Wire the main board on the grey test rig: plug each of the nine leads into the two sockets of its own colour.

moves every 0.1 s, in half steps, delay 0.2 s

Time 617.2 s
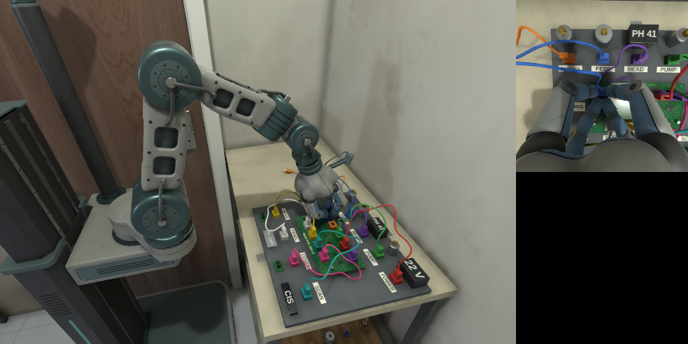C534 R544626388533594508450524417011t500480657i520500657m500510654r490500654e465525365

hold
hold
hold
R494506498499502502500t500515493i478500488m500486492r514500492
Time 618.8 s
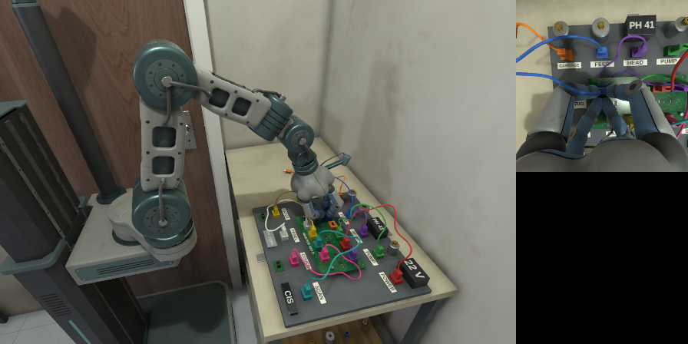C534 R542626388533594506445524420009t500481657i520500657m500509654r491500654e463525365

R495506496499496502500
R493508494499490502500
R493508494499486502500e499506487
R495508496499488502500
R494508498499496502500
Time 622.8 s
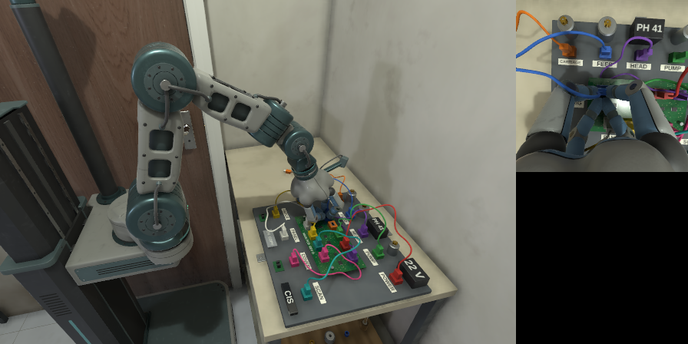C534 R542628388535593509454525415007t500482655i519500656m500508653r492500653e463526363

R494522500500512506500
R494522498500508506500
R494522498
hold
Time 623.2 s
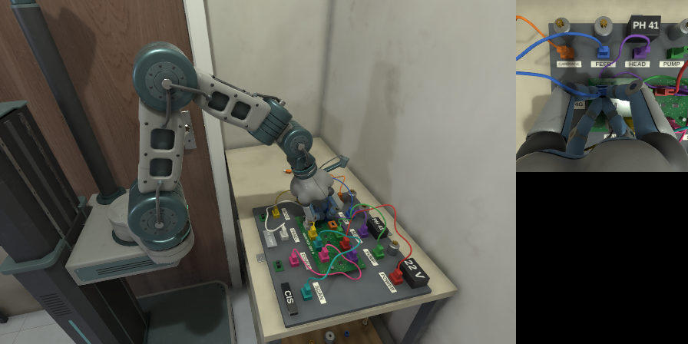C534 R542628388535593507448525418007t500482655i519500656m500508653r492500653e463526364

hold
R494522498498508506500
R493522496498516506500
R495524496500518506500
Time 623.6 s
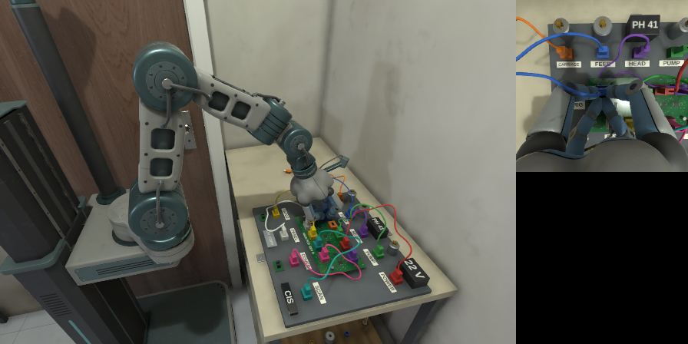C534 R542628388535593506447525419007t500483655i520500656m500508653r492500653e464525365

R495524496500516506500
R495524496498504506500
R495524495498492506500
R493524494498482508500
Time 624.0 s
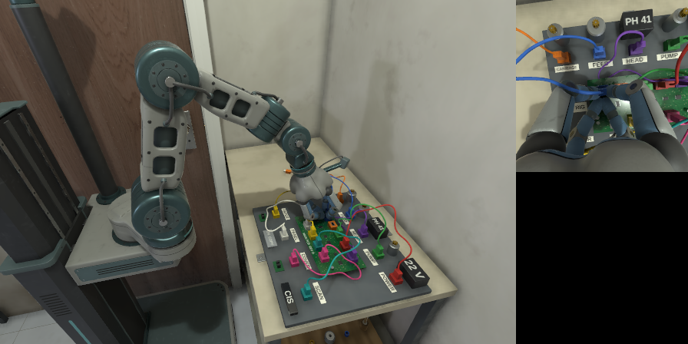C534 R542628389536593504440526424006t500483655i520500656m500508653r492500653e464525366

R493524494498478508500
R491524493498476506500
R491524493500480506500
R493524496500492508500
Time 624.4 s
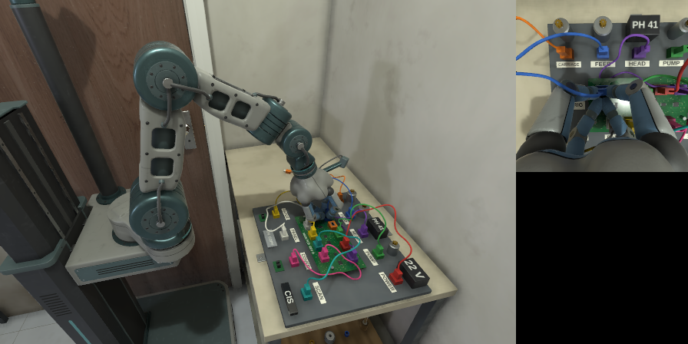C534 R542628388535593508452525416007t500483655i520500656m500508653r492500653e463525364

R492524498498504508500
R492524500498512506500
R492524500500514506500
R492524498500510508500
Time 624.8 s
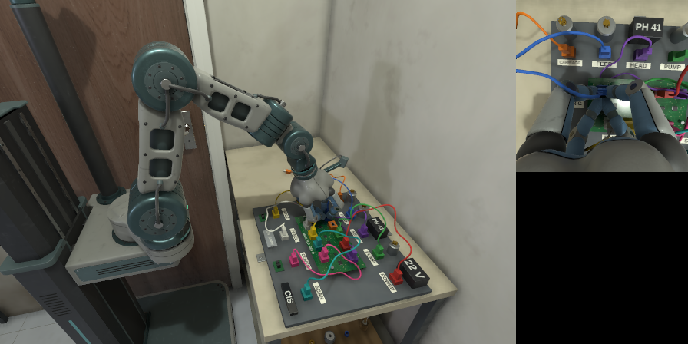C534 R542628388535593508451525417007t500482655i519500656m500508653r492500653e463525364

hold
hold
R495516496498494506500t500525485i460500472m500470476r530500476
R495510496498488506500t500522487i464500476m500474480r526500480
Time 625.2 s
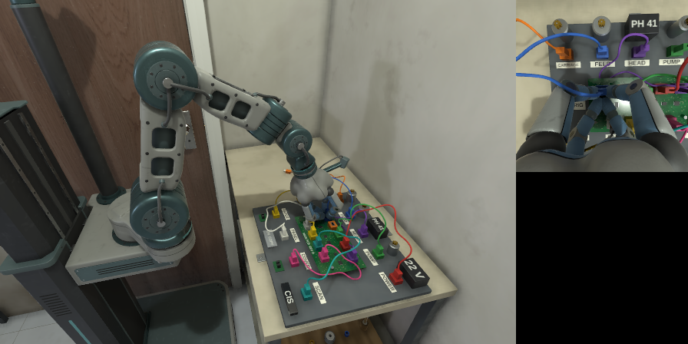C534 R542628388535593507447526419007t500483655i520500656m500508653r492500653e464525365

R495506495498488506500t500521489i466500479m500476483r524500483
R497502497t500519490i468500481m500478484r522500484
R496500499499508504500t500519490i470500482m500480485r520500485
R497500503499520502500t500518490i471500482m500481486r519500486
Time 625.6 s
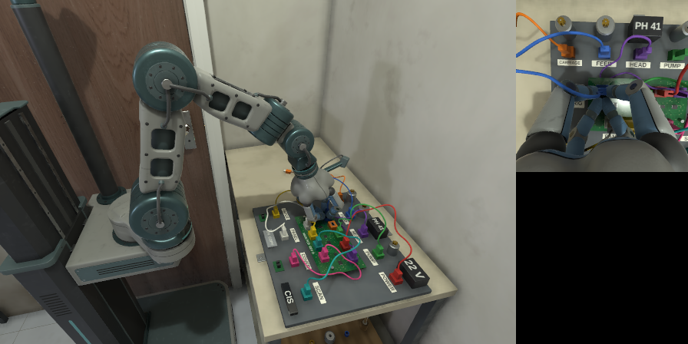C534 R542627388533594508452524416008t500482656i520500657m500509653r491500653e463526364

R497500503499520502500t500518491i472500483m500481487r519500487
R498500501499512502500i472500484m500482488r518500488
R498500499500500500500t500517491
R497500497500490500500i472500484
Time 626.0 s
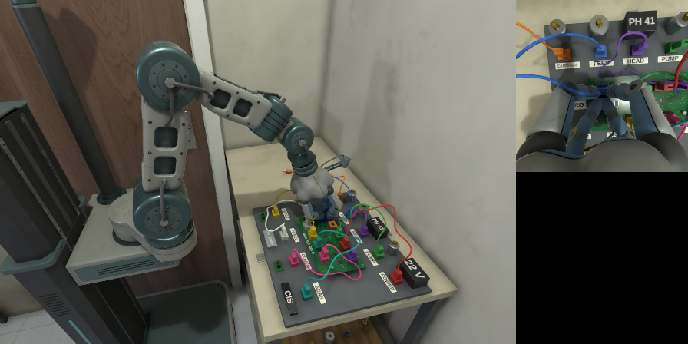C534 R542627388533594504442524422008t500482656i520500657m500509653r491500653e464525366

hold
R499500498
Rt500516492i473500484m500483489r517500489
hold
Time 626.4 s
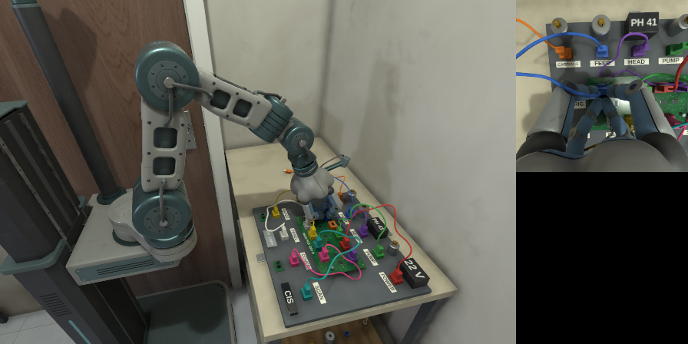C534 R542627388533594505446524419008t500482656i520500657m500509653r491500653e463525365

hold
R498506499500504500500
R498512499500508500500
R498516499499508502500
R498520499499508502500
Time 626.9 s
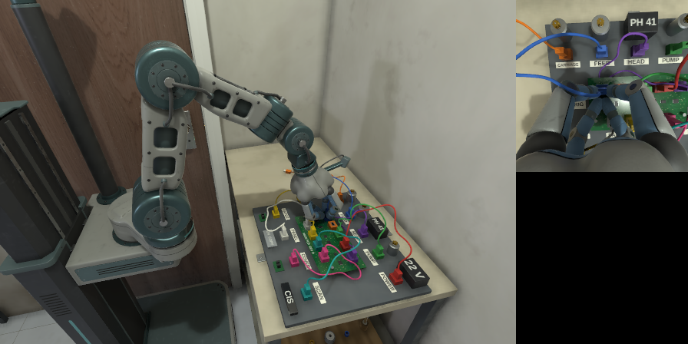C534 R542628388534594505443524421008t500482656i520500657m500509653r491500653e464525365

hold
R499518498499500504500
R499512498
R497506497t500515492i473500485m500484489
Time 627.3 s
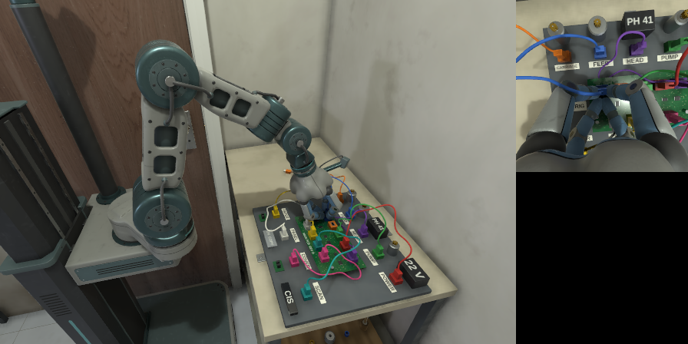C534 R542628388535594504442525422007t500483656i521500657m500509653r491500653e464525366

Rt500510495i480500490m500491494r509500494
Rt500500499i494500496m500505500r495500500
Rt500494502i503500500m500514504r485500504
Rt500493502i504500500m500516504r485500504
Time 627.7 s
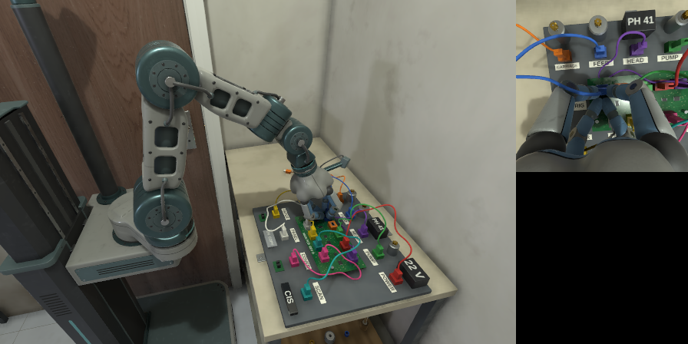C534 R542628388534594504442524422010t500481656i521500657m500510654r490500654e464525366

Rt500493502i504500501m500517505
Rm500518505r492500502
Rt500499500m500518505r495500501
R495504496m500518505r496500501
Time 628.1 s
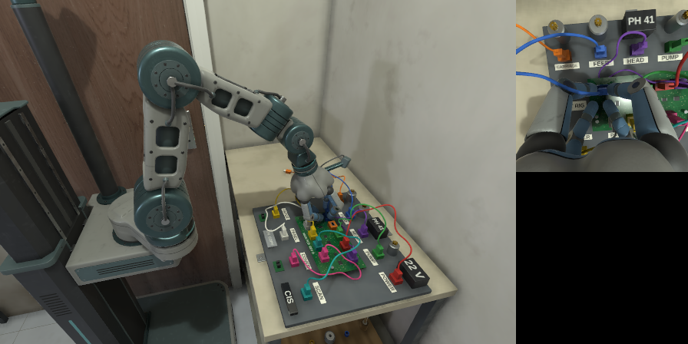C534 R542627389533594503442523422025t500474658i525500658m500518655r476500657e464525366

R489490495m500518505
R481472493m500517504
R471458492i499500500r499500500
R467450493502498499500
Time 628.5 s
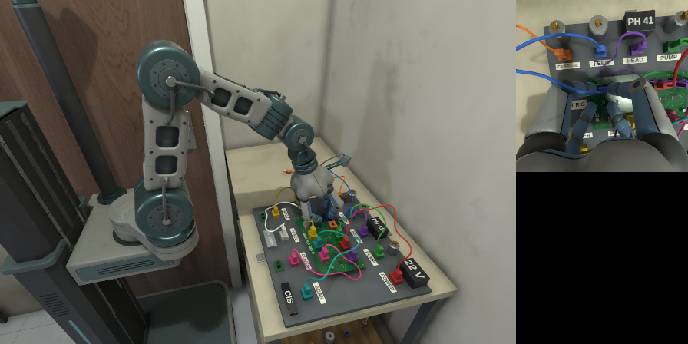C534 R541625388533594503442523422036t500474658i526500658m500529658r473500658e462525365

R464438496501492496500m500504501r500500499
R461426500498486493500m500501501e430494462
R458414503494474490500m500496500r501500500
R459412505488460490500m500491498r501500500
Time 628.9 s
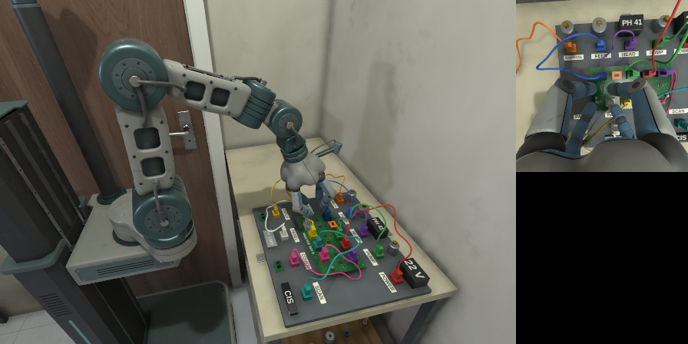C534 R533612387535593505447525419043t500474658i525500658m500537660r473500657e448523359

R473436513477438494500m500491498
R491464525467420499500m500492498r501500500
R504484530464412503500
R508488531464410503500
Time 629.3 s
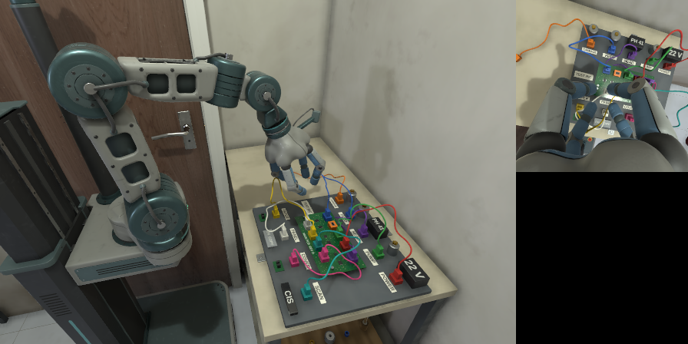C534 R527598390538592507487513402035t500474658i525500658m500528658r474500657e439523354

R506488531465410501500
R507488533466410501500
R508488538468408504500
R510488540468408504500
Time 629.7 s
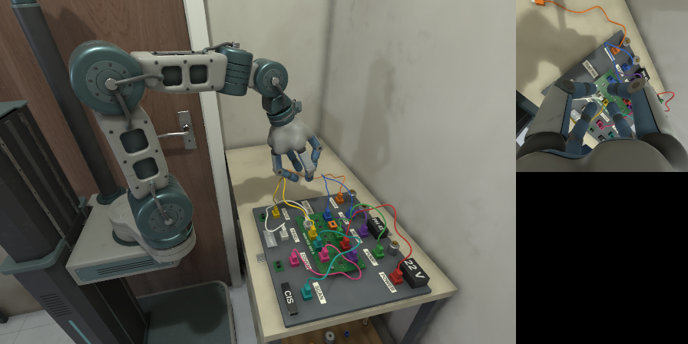C534 R528596396533594506550489414032t500474658i525500658m500526658r474500657e445523358

R509488542470408502500
R509488544472408503500
R507488543474406503500
R506490547474406503500
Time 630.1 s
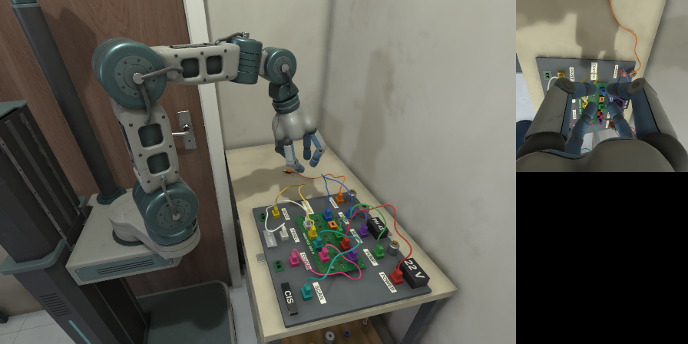C534 R530593405527596505592476468032t500474658i525500658m500526658r474500657e452523363

R505490549475406501500
R505490551477406502500
R503492551478406504500
R501496550480406505500t500498500i502500500m500502500r498500500
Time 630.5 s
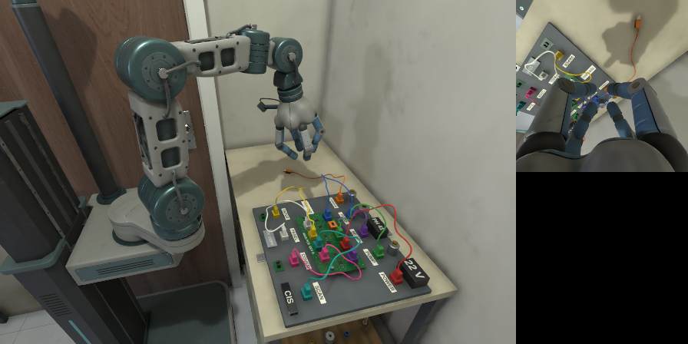C534 R530590416521598504587479545032t500474658i525500658m500526658r474500657e458523371

R500510552485404508500
R500524552489404511500
R501538550494404515500
R498542551500406515500e556522524
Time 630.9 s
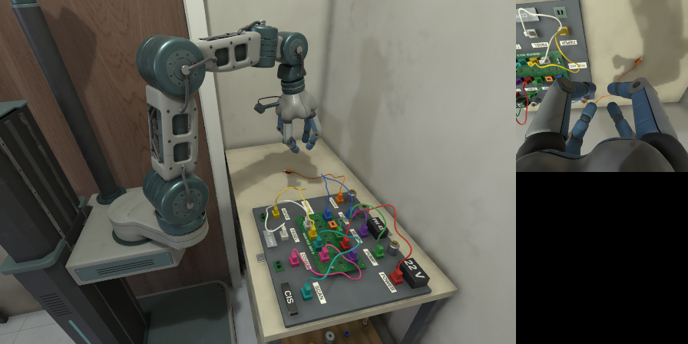C534 R530593426512599505545490589036t500472658i527500658m500527658r473500657e465525378

R497540549504406516500
R495534546508404515500
R495528548513404514500
R494526546515406513500
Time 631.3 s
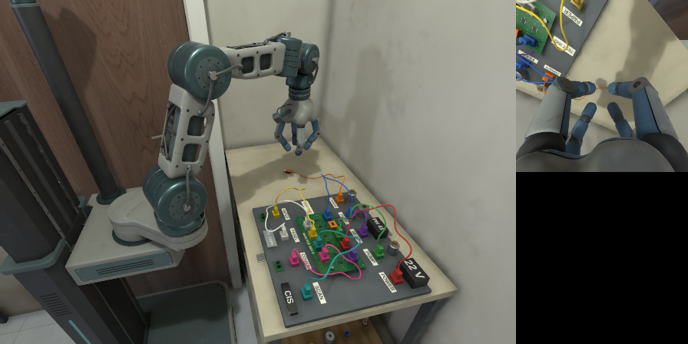C534 R529601438494599509470489595036t500472658i527500658m500527658r472500657e477530385

R493524542520406512500
R493524542524408511500
R493528540526408509500
R494536536529408508500e555532555
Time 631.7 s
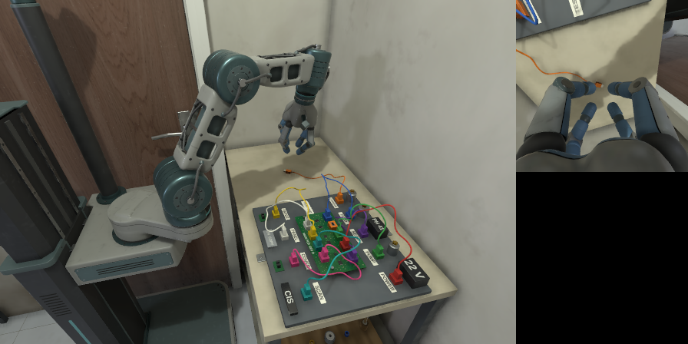C534 R527606446480597514424476560036t500472658i527500658m500527658r472500657e491536394

R495556534533410507500e545530546
R495574534537414508500e537534539
R497574526536422506500e540544530
R500564523532436503500e535544522
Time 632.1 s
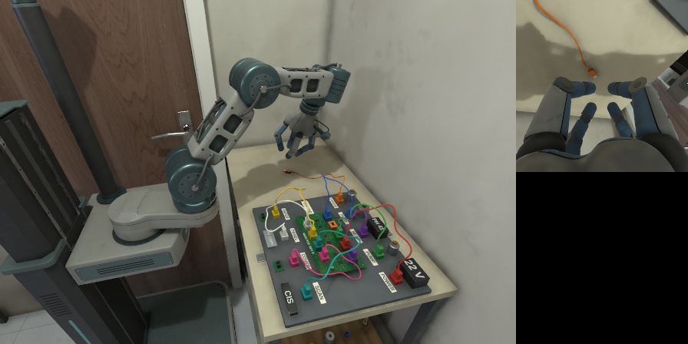C534 R525617454464592518407464494036t500472658i527500658m500527658r472500657e501543405

R501536513521462500500e520526512
R501512502e505506504
Re499496498
hold
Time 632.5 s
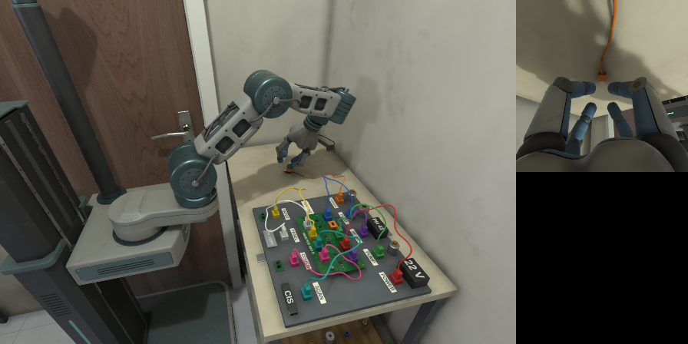C534 R525625457457588519414466461036t500472658i527500658m500527658r472500657e506549408

hold
hold
R498514501503500505500
R498526501504502509500
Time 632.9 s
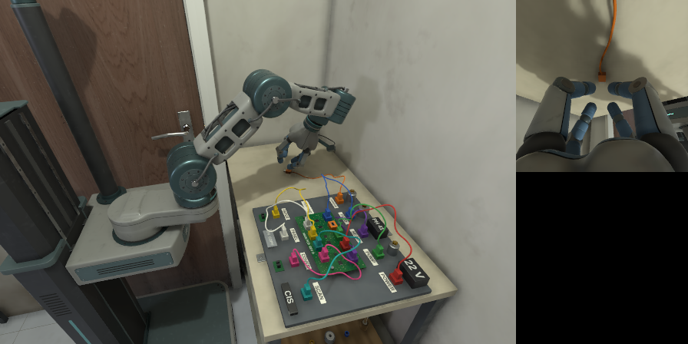C534 R525625457457588520414466461036t500472658i527500658m500527658r472500657e506549408

R498530499504502509500
R498526499502500507500
R499522498
R500518500t500506500i494500500m500494500r505500500
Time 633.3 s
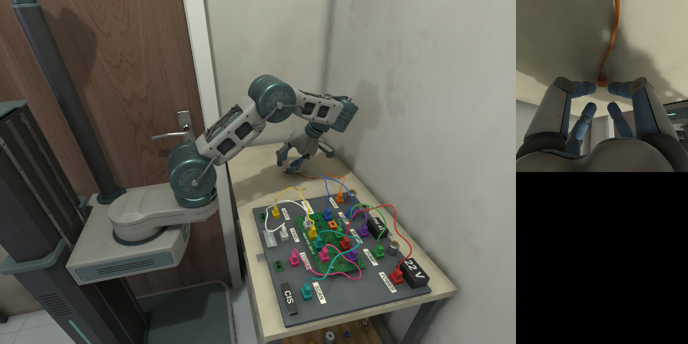C534 R524631457451585522416462461036t500472658i527500658m500527658r472500657e509553408

R500514500
R500510500t500505500m500494500r505500500
R499510502t500500499i499500500m500498499r501500500
Rt500501499i497500498m500496498r503500498
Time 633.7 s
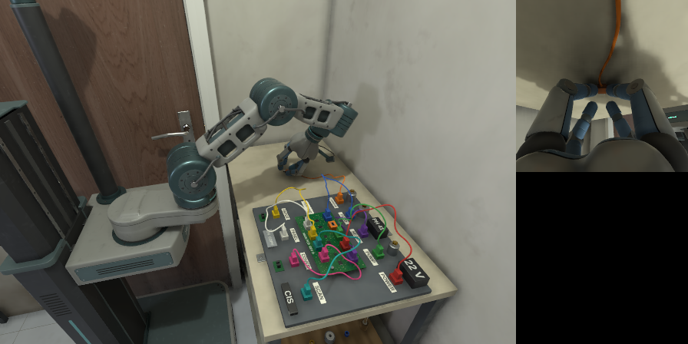C534 R524633456452585522416462461025t500478657i521500657m500522658r477500658e510554408

R499510502r503500498
Ri498500499
hold
R498508501
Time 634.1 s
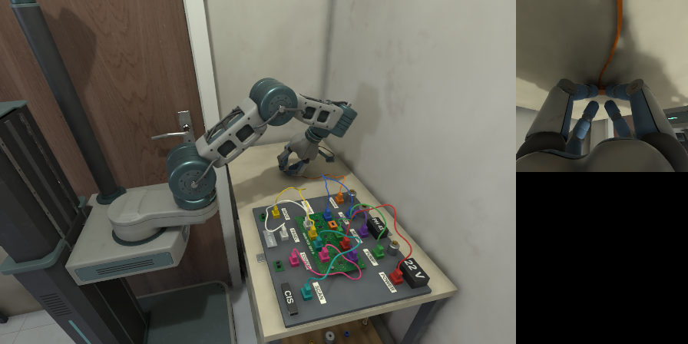C534 R524634457452585522416463461020t500479656i520500656m500519656r480500656e510554407

hold
R498506501
R499504502
hold
R498502501
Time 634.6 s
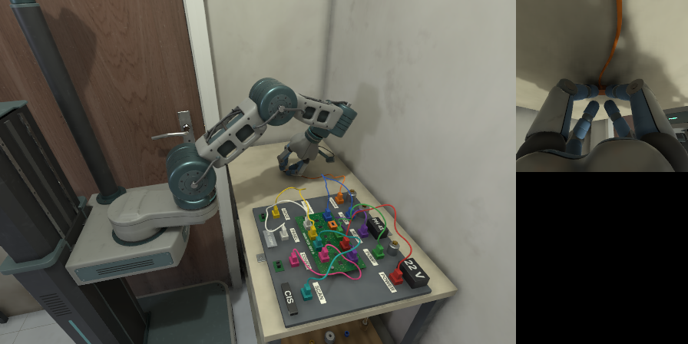C534 R524634457452585522416463461020t500479656i521500656m500519656r480500656e510554407

R498498501
R500496500
R500492500
R500486500
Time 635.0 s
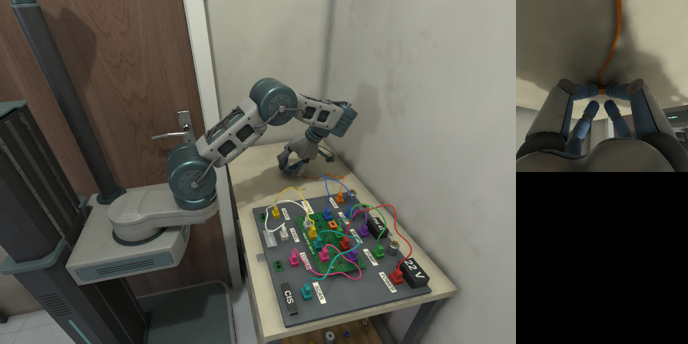C534 R524633457452585522416462461021t500478657i521500657m500519656r480500656e510554408

R498484499
R500482500
R500482500
R500488500
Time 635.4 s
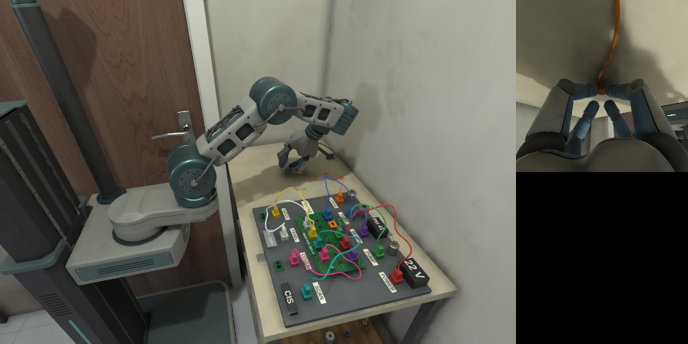C534 R524629457452585522416462461021t500478657i521500657m500519656r480500656e510553408

hold
hold
hold
hold
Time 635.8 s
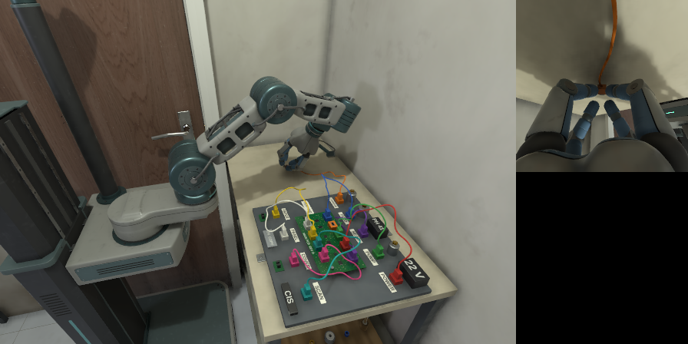C534 R524628457452585522416462461021t500478657i521500657m500519656r480500656e510553409

R501488496488522492500
R501478490475546487500e429414470
R500470479470556481500
R503472482472558480500
R505474481477558479500
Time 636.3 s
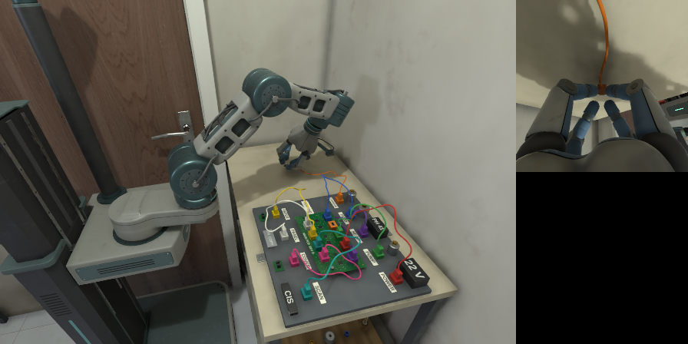C534 R524626455461590521408464484021t500478657i521500657m500519656r480500656e499541405

R506472479479560480500
R507472481481560478500
R507474483486560477500
R506474479487562478500
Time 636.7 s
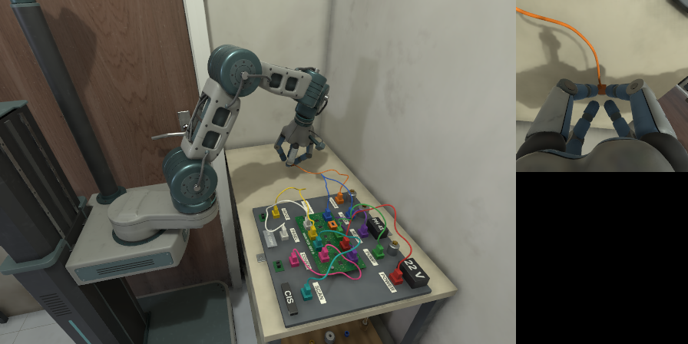C534 R526620451483597517407479529021t500478657i521500657m500519656r480500656e483530400

R508478477492562477500
R508486477494560476500
R509494475497560472500
R512502472500560471500
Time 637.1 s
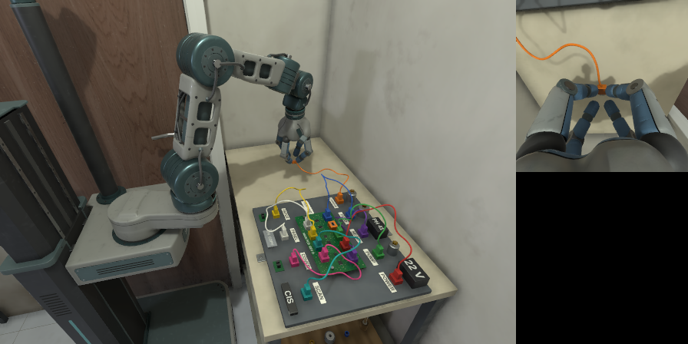C534 R529616447506599513427496568021t500478657i521500657m500519656r480500656e470525396

R512510472502558469500
R512516470507556469500
R511516468509556467500
R509518467513554466500
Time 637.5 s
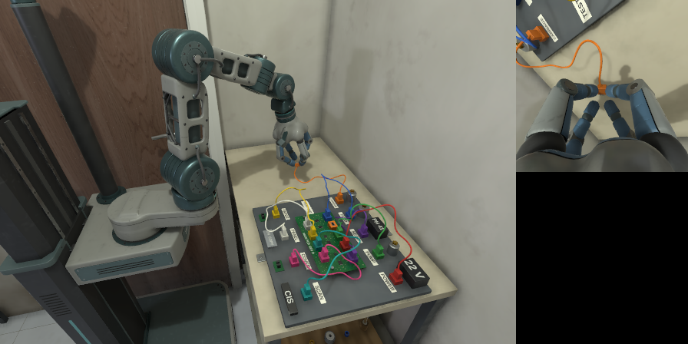C534 R532617441531595507463506593021t500478657i521500657m500519656r480500656e462523394

R509518467516552465500
R509518467520552464500
R508512465524548465500e504502509
R509492453529540469500e506502464
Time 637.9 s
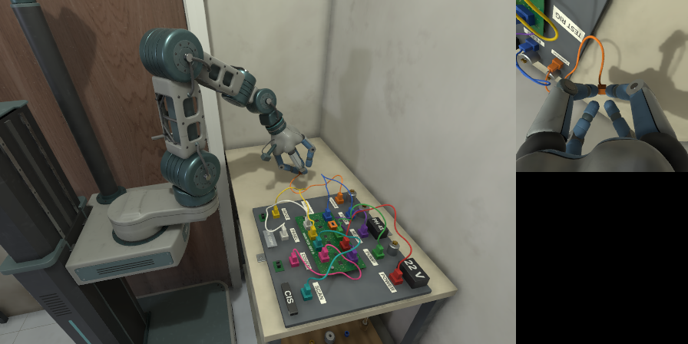C534 R535620433555584500502499600021t500478657i521500657m500519656r480500656e458523395

R513474439534532476500e501502430
R515498440518528495500e512504458
R515534454498524514500e533508509
R512552472486520521500e541514538
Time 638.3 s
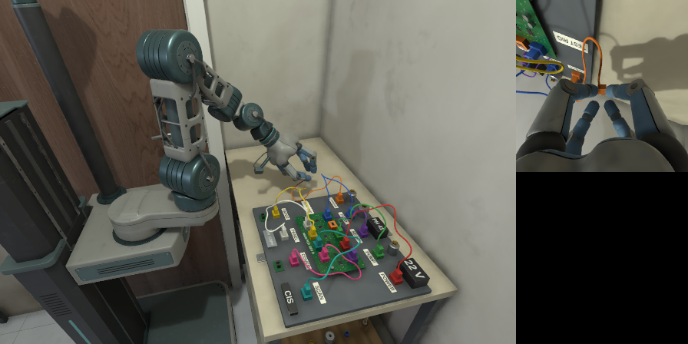C534 R538618421569572497530475592021t500478657i521500657m500519656r480500656e460523387

R508546479485516517500e538516542
R503536488
R501530498497504503500
R500522500
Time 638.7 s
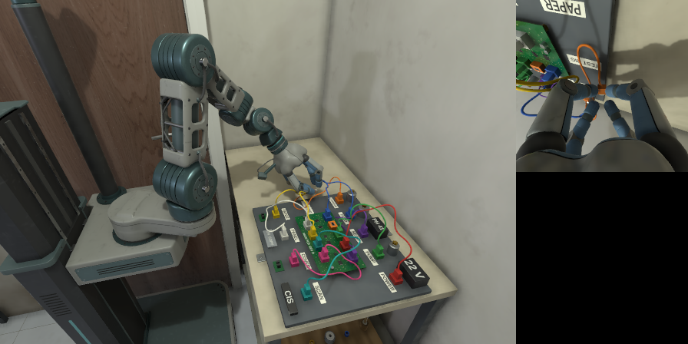C534 R540627416560579484542487590021t500478657i521500657m500519656r480500656e467526394

R500514500
R501508498
hold
hold
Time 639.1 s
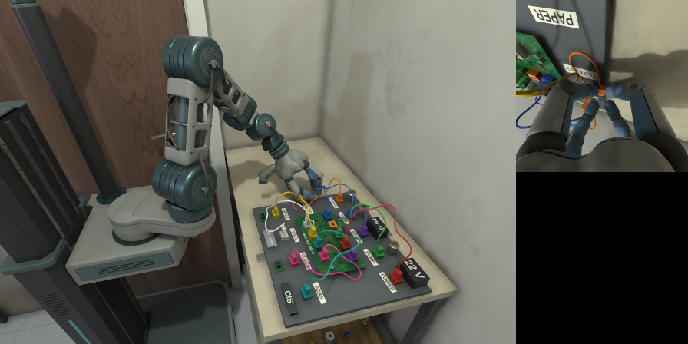C534 R540631416559579482543488589022t500478657i520500656m500519656r480500656e469527397

hold
R497508503503496490500t500503499i498500500m500499499r501500500
R495514505504492478500t500504499m500498499r502500500e494510513
R492514506505488474500e493520517
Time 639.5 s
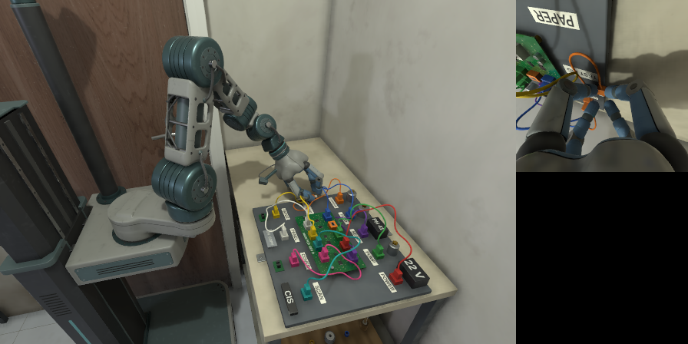C534 R540631416560578483543487589022t500477657i519500656m500519656r480500656e468527397

R492516506505488474500i498500500e492522523
R496520507505492483500e496520522
R498522508505494491500e502518523
Re504514509
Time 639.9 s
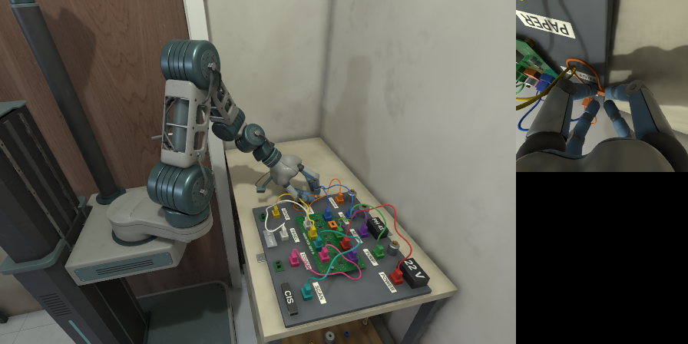C534 R539631416575565489533477592021t500477657i517500655m500517655r482500656e466530400

R500518506
R500510506
R500502506e497500489
R500494506e490500483
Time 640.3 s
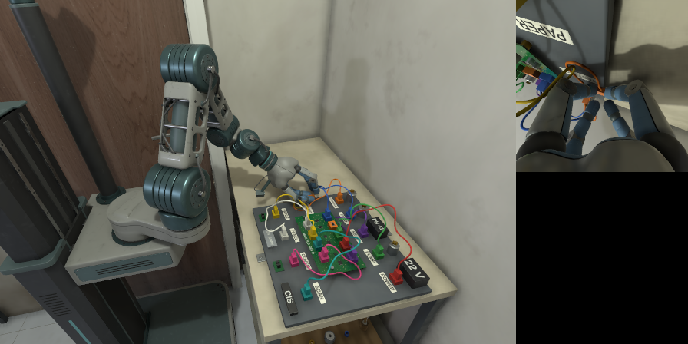C534 R539631416576564490531477592021t500477657i517500655m500517655r482500656e466531399

R501484504e491496479
R499478502e489496478
R501478498i497500499e491496479
R501486498e494496484
